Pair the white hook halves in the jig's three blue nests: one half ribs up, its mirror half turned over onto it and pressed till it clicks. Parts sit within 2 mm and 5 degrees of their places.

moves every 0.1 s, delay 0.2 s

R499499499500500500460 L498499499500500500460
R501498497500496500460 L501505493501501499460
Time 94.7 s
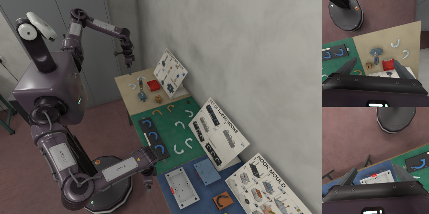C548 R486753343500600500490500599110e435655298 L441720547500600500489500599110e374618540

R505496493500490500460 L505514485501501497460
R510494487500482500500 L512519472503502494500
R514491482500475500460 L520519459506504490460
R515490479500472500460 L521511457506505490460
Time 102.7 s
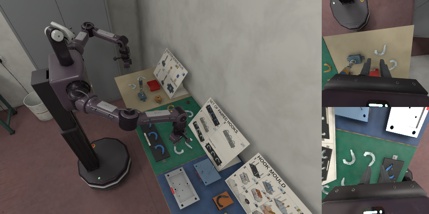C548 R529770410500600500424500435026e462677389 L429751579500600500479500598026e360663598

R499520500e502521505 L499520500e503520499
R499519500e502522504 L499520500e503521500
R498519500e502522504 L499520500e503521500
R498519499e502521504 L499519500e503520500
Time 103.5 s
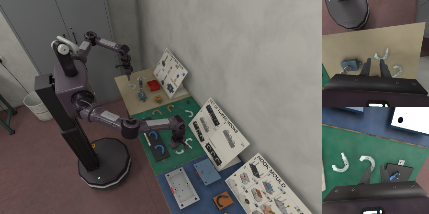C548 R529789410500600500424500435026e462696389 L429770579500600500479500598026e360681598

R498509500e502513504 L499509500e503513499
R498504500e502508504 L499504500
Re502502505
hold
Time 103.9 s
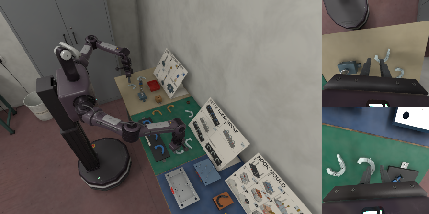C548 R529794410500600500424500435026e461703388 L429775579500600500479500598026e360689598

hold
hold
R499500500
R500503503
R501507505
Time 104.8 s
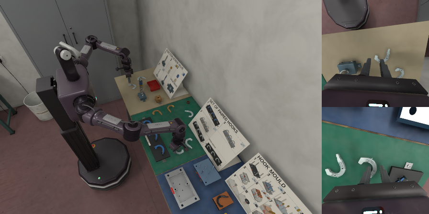C548 R530797412500600500424500435026e463705391 L429776579500600500479500598026e360689598

hold
hold
R498499500500499500474
hold
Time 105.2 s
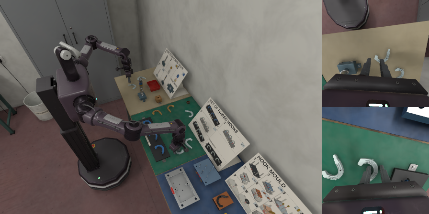C548 R530801412500600500424500435026e463707393 L429776579500600500479500598026e360689598

hold
hold
hold
hold
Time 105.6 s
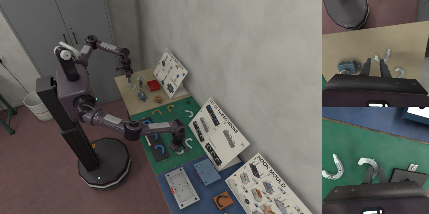C548 R530801412500600500424500435015e463707393 L429776579500600500479500598026e360689598

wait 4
R499499501
hold
hold
hold
R498487501500498499500 L498503505
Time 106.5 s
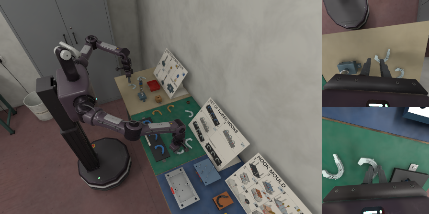C548 R530801412500600500424500435014e463707393 L429776579500600500479500598026e360689598

R496475503500493499500 L497508510e500499500
R490469510500479500500e499478495 L495513514
R484469518500464501500e498476497 L495516518
R480475525500457500500e498477498 L495519519500499499500
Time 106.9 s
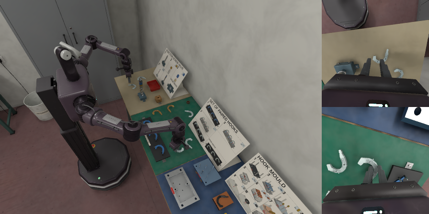C548 R530794413501600500431500428014e462704390 L428778582500600500479500598026e359689598

R475484529500456500500e498481499 L496520519
R474489532500455500500e500487502 L497519517
R473495532500455501500 L496520514500499500500
R474498532500455501500 L497517509
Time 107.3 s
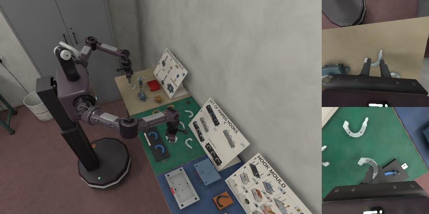C548 R520785425501600500490500401014e460693387 L427787590500600500479500598026e358692598

R474500532500455500500 L498513505500500500500
R474500533500456500500 L499507502
R473501532500456500500 L499503500
R473502532500455501500e506492517
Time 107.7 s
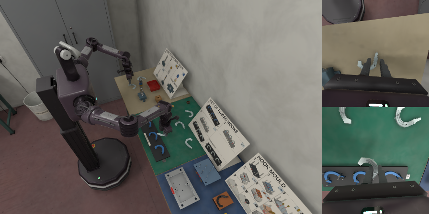C548 R509784440501600500556499417014e461691388 L426794594500600500478500598026e358694599

R473502532500455501500
R474501532500455500500
R474501532501455500500
R474501532501456501500
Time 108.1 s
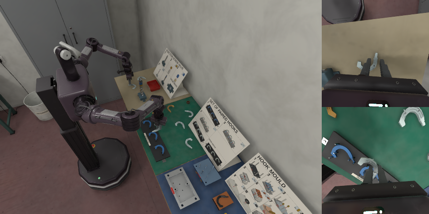C548 R497785454500600499596499473014e463687394 L426795594500600500478500598026e358695599

R475501530500458501500
R478501526500463500500
R481501523500470500500
R484501519500479500500
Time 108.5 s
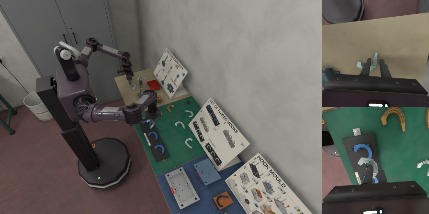C548 R486786468500600500592500538014e465685403 L426795594500600500478500598026e358695599

R488501514500487500500
R492500508
R496499503501499501500
hold
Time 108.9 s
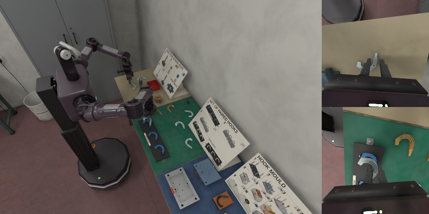C548 R480786477501600499578500563014e466684411 L426795594500600500478500598026e358695599

R499500499500500500500
hold
hold
hold
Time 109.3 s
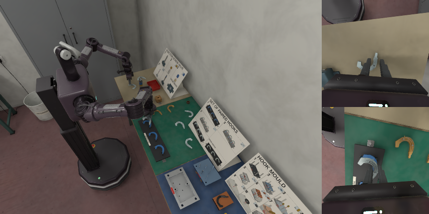C548 R479786477500600500577500563014e466684411 L426795594500600500478500598026e358695599

hold
R500499498
R500499497
hold
R500500498
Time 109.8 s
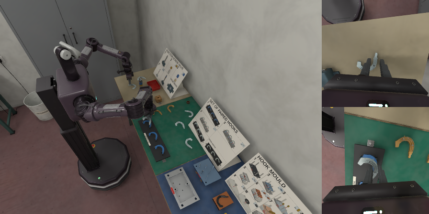C548 R479786477500600500577500563014e466684412 L426795594500600500478500598026e358695599

hold
hold
R499505500500499500500
R499511500500498500500
R499514499501498500500
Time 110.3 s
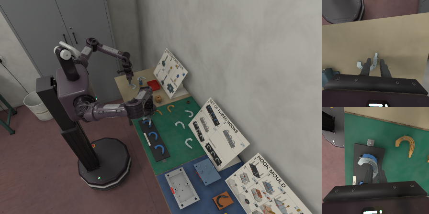C548 R480787477500600500577500563014e466684411 L426795594500600500478500598026e358695599

R499514499501498499500
R499511499
R498509499
R500507499
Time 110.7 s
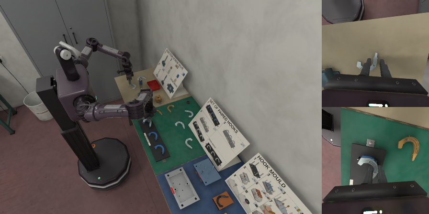C548 R479793477501600500575500566014e467687412 L426795594500600500478500598026e358695599

R500507499
R500504499
hold
hold
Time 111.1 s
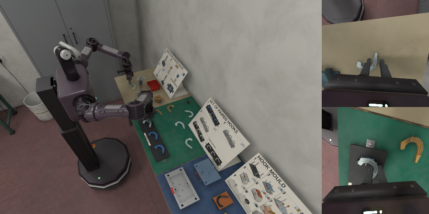C548 R479796477501600500575499566014e467689413 L426795594500600500478500598026e358695599

R500500499500500500512 L499506499
L499512499
L500513499
L500512499
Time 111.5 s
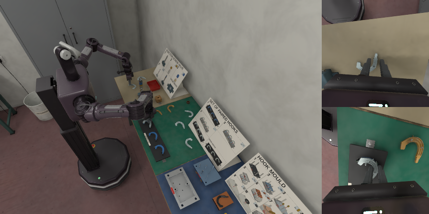C548 R479796477500600500576500565014e467689414 L426797594500600500478500598026e359695599

L499507499
hold
hold
L499498499500500500474
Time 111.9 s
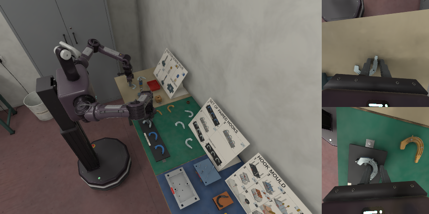C548 R480796477500600500576500566026e467689414 L426801594500600500478500598026e360697598

hold
L500499499
hold
hold
hold
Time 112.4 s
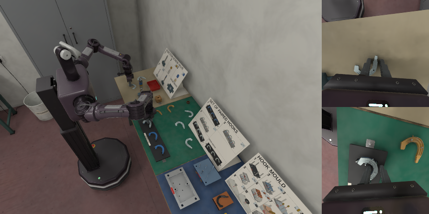C548 R479796477501600500575500566026e467689414 L426801594500600500478500598026e360697599

hold
hold
R499489498 L500487498499500499500
R499478499501500501500 L500472496498501497500
R500468503506498505500 L500458489493503493500
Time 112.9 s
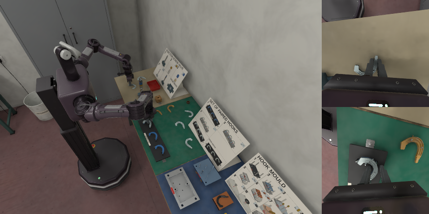C548 R479796477501600500575500566026e467689414 L426801594500600500478500598011e360697599

R500462508512497511500 L501449480488505488500
R501459512517496515500 L503445472485506485500
R502458515521495517500 L504444466484507484500
R504458517522495518500 L504445461484508483500
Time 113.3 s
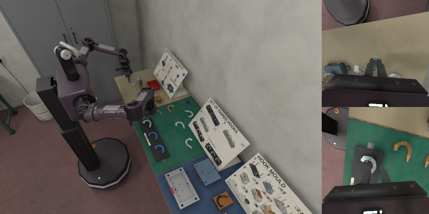C548 R480783479492599509574500567026e466685406 L426784590511599489483512598011e347695599

R505458518523495518500 L504447458484507482500
R505458519523495517500 L505448456485506481500
R505457519523496517500 L507449454485506481500
R505456518524496517500 L512452452485506481500
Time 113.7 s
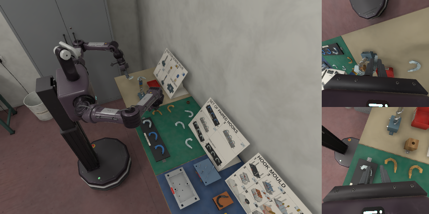C548 R481765487465585538569496572026e464686398 L428760574533588465500537593011e330698597

R506456518524497516500 L518455452486506480500
R506457519524497516500 L526459451486505479500
R506456520524497516500 L533464452486505479500
R505457520524498516500 L540472454486504479500
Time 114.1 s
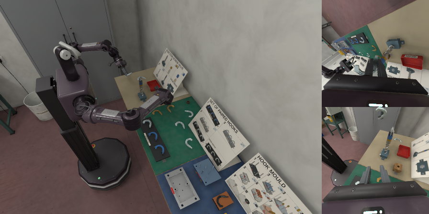C548 R484745495444556561567486573026e464690398 L434739553552566445521552583011e321701594

R504459519523499515500 L546479457486503479500e536489510
R503463517519500513500 L548486461487502479500e548486511
R501468517515500510500 L549491466488501479500
R497477516509500506500 L544496472489500482500
